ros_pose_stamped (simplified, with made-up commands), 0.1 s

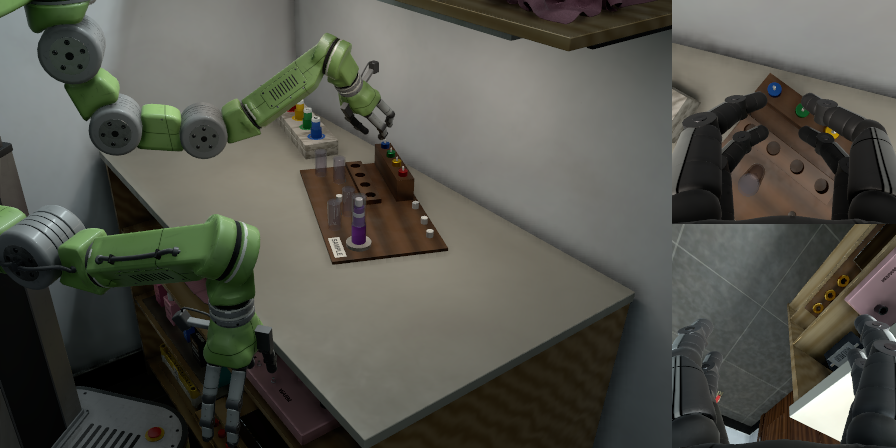R 580 -235 840, 0 0 -100, 0 100 0, 126, tips 18 -74 147, 18 74 147, -18 74 147, -18 -74 147. L 587 571 938, 27 54 -80, 90 -44 0, 31, tips 18 23 147, 18 -24 147, -18 -23 146, -18 23 147. Base. Camera 920 -890 1556, -25 83 -51, 96 28 -1
right_pose: {position: {x: 0.5804, y: -0.2353, z: 0.8404}, orientation: {x: 0.000, y: -1.000, z: 0.001, w: 0.001}}
right_gripper: {position: 0.1261}
right_thumb: {thumb_x: 0.0184, thumb_y: -0.0738, thumb_z: 0.1467}
right_index: {index_x: 0.0184, index_y: 0.0736, index_z: 0.1467}
right_middle: {middle_x: -0.0184, middle_y: 0.0736, middle_z: 0.1467}
right_ring: {ring_x: -0.0184, ring_y: -0.0736, ring_z: 0.1467}
left_pose: {position: {x: 0.5874, y: 0.5712, z: 0.9378}, orientation: {x: -0.806, y: -0.500, z: -0.270, w: 0.167}}
left_gripper: {position: 0.0308}
left_thumb: {thumb_x: 0.0184, thumb_y: 0.0232, thumb_z: 0.1465}
left_index: {index_x: 0.0184, index_y: -0.0236, index_z: 0.1468}
left_middle: {middle_x: -0.0184, middle_y: -0.0233, middle_z: 0.1465}
left_ring: {ring_x: -0.0184, ring_y: 0.0234, ring_z: 0.1468}
base: {forward: 0.0000, left: 0.0000, turn_left: 0.000}

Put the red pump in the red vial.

right_pose: {position: {x: 0.5804, y: -0.2352, z: 0.8403}, orientation: {x: 0.000, y: -1.000, z: 0.000, w: 0.000}}
left_pose: {position: {x: 0.6280, y: 0.5361, z: 0.9316}, orientation: {x: -0.806, y: -0.499, z: -0.271, w: 0.166}}
left_gripper: {position: 0.0311}
left_thumb: {thumb_x: 0.0184, thumb_y: 0.0235, thumb_z: 0.1464}
left_index: {index_x: 0.0184, index_y: -0.0239, index_z: 0.1465}
left_middle: {middle_x: -0.0184, middle_y: -0.0239, middle_z: 0.1472}
left_ring: {ring_x: -0.0184, ring_y: 0.0236, ring_z: 0.1461}
base: {forward: 0.0001, left: 0.0001, turn_left: -0.001}
